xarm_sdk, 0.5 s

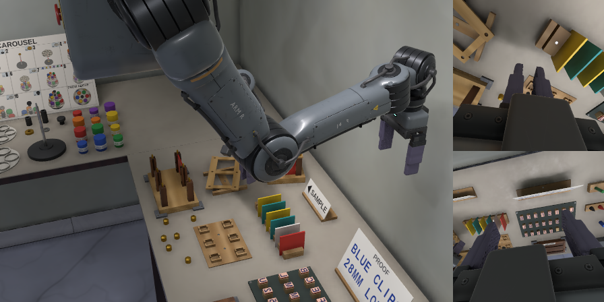R 546 -97 368, 0 0 -100, 0 -100 0, 94. L 332 282 109, 0 0 -100, 35 -94 0, 18. Base. Camera -82 -958 1035, 23 81 -54, 96 -29 -3
right.set_servo_cartesian([546.4, -97.0, 368.2, 180.0, 0.0, 0.0])
right.set_gripper_position(850)
left.set_servo_cartesian([331.7, 281.5, 108.9, -179.9, -0.1, 20.2])
left.set_gripper_position(161)
base.move(0.0, 0.0, 0.0)

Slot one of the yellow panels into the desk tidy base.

right.set_servo_cartesian([546.3, -97.1, 368.2, 180.0, 0.0, 0.0])
left.set_servo_cartesian([374.0, 230.3, 95.3, -179.9, -0.1, 1.5])
base.move(-0.1, -0.1, 0.0)
